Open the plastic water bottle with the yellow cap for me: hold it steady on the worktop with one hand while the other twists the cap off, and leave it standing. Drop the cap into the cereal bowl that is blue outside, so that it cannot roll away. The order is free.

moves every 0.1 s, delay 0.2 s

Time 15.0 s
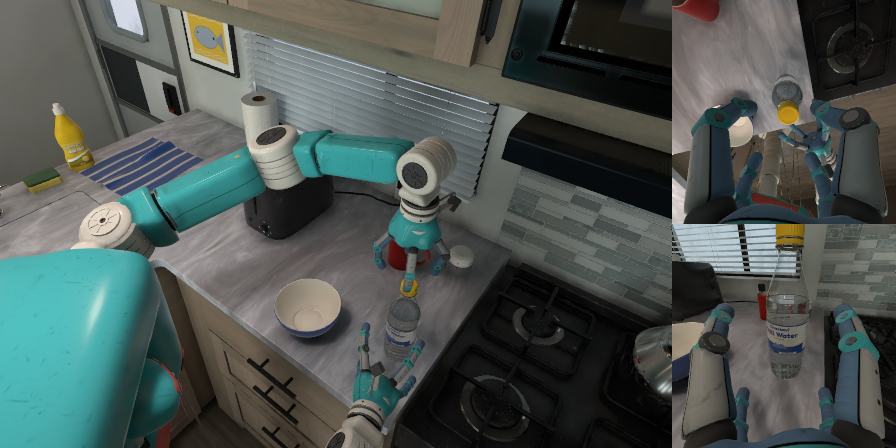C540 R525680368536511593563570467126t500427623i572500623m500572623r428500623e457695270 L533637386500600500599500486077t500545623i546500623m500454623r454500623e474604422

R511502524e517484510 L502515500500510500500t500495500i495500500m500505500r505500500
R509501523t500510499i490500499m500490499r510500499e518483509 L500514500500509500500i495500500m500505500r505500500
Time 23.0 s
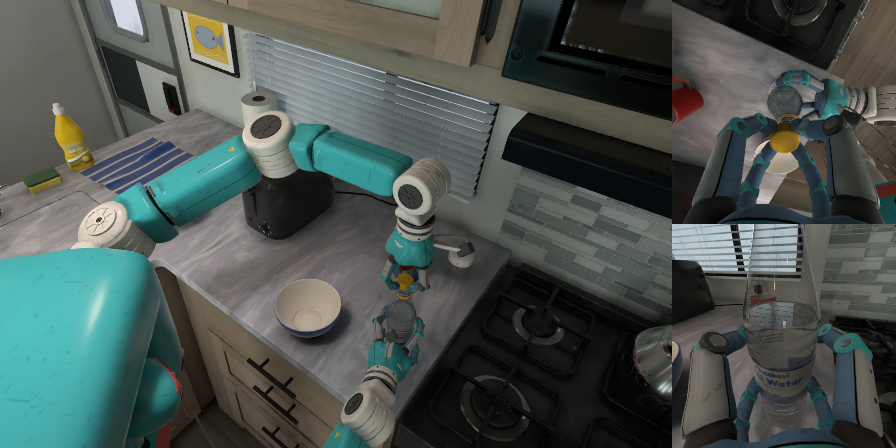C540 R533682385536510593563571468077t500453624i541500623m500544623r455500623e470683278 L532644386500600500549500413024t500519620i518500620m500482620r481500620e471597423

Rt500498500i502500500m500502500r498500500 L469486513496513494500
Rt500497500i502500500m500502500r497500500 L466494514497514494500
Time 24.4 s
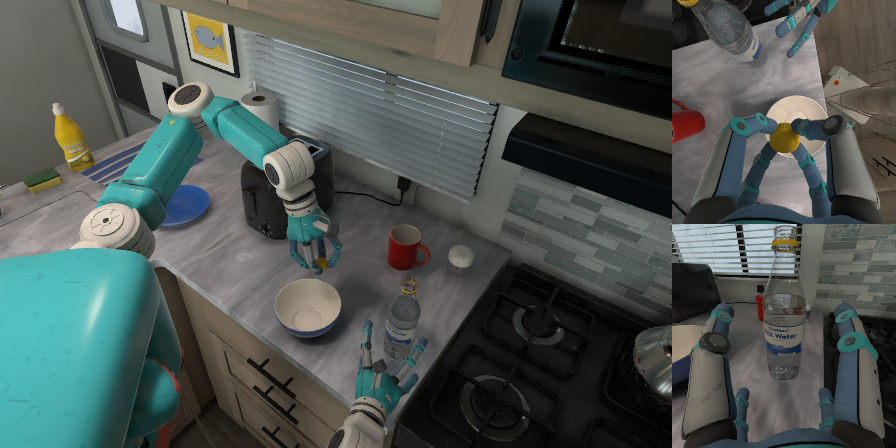C540 R526679367536510593563570467126t500427623i573500623m500573623r427500623e462694264 L492653402527594482486485402024t500519620i518500620m500482620r481500620e425601461

R482489458 L490530504500511492500
R483489461 L493528502500510492500
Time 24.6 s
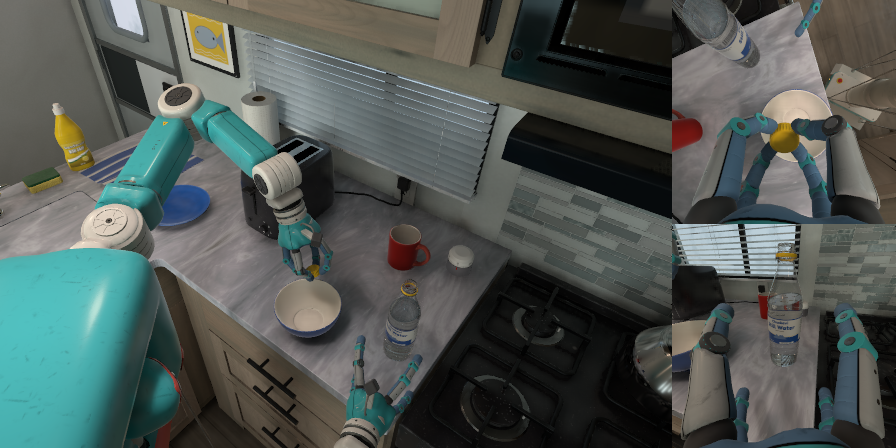C540 R522677357536510593563570467126t500427623i573500623m500573623r427500623e458697256 L489659403531592478476486404024t500519620i518500620m500482620r481500620e419603463

R485490465 L495524501500509493500
R487491468 L497521501500508494500
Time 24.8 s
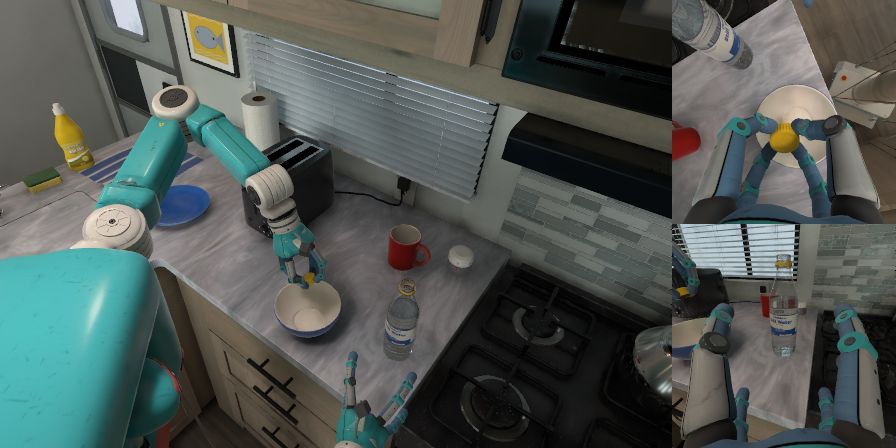C540 R518675347536510593563570467126t500427623i573500623m500573623r427500623e454699249 L486666404535591476467488406024t500519620i518500620m500482620r481500620e415604464

R489491473 L498518501
R491492478 L499514501500502498500
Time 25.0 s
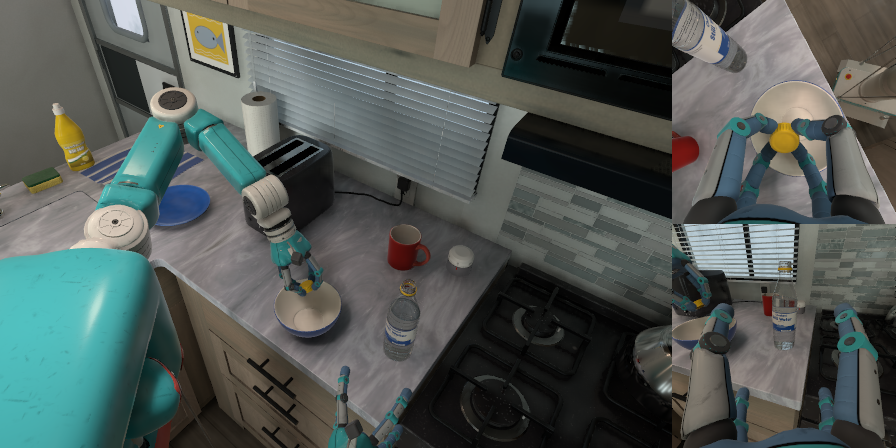C540 R515673339536510593563570467126t500427623i573500623m500573623r427500623e452700243 L486672404538589474460490409024t500519620i518500620m500482620r481500620e414606465

R494495487 L500507500
hold
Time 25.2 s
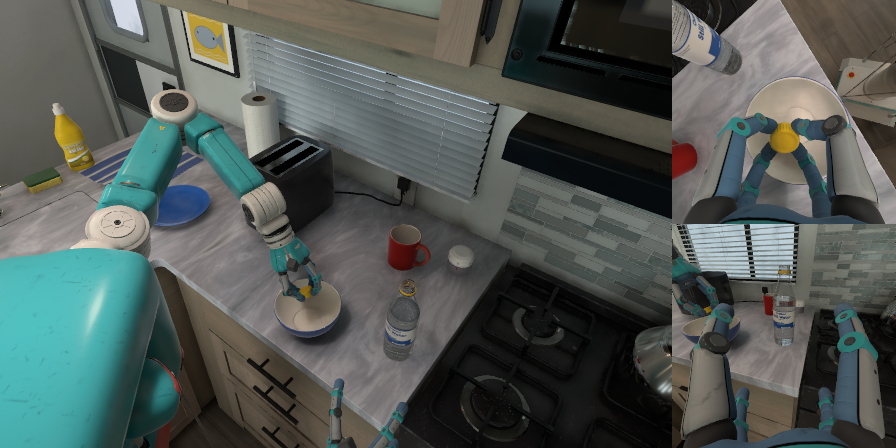C540 R512671333536510593563570468126t500427623i573500623m500573623r427500623e450701238 L485676404539588472456491411024t500519620i518500620m500482620r481500620e413607465

hold
hold
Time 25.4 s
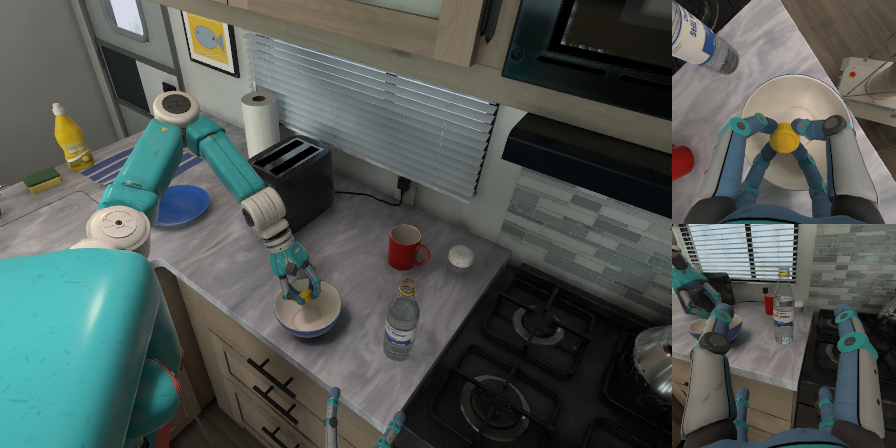C540 R511670330536510593563571468126t500427623i573500623m500573623r427500623e449700235 L485678404540587472455492411024t500519620i518500620m500482620r481500620e414608465

hold
R500499500
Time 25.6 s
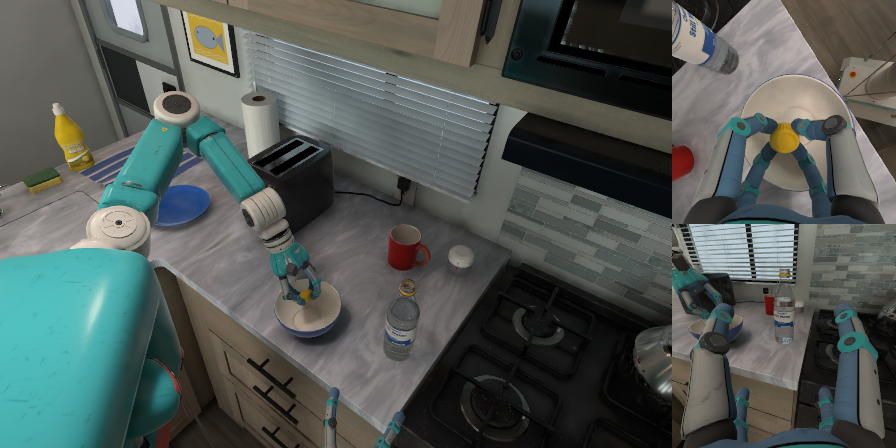C540 R511670330536510593563571468126t500427623i573500623m500573623r427500623e448700235 L485678404540587472455492411024t500519620i518500620m500482620r481500620e414608465

R501500500
hold
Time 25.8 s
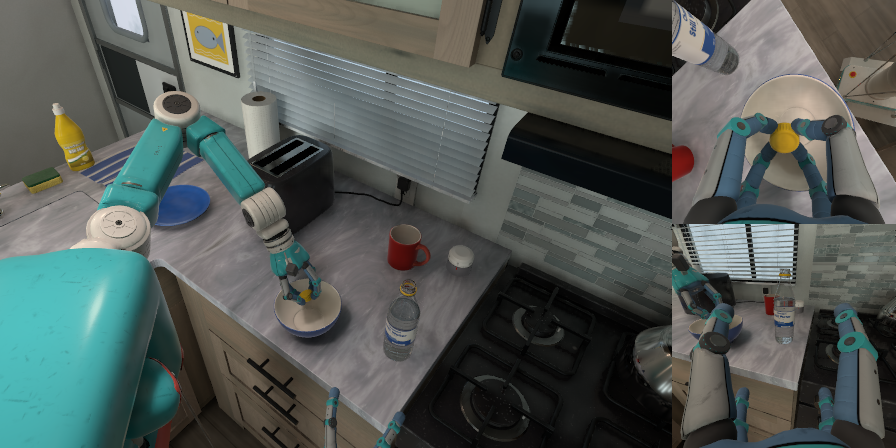C540 R511670330536510593563571468126t500427623i573500623m500573623r427500623e449700235 L485678404540587472455492411024t500519620i518500620m500482620r481500620e414608465

hold
hold
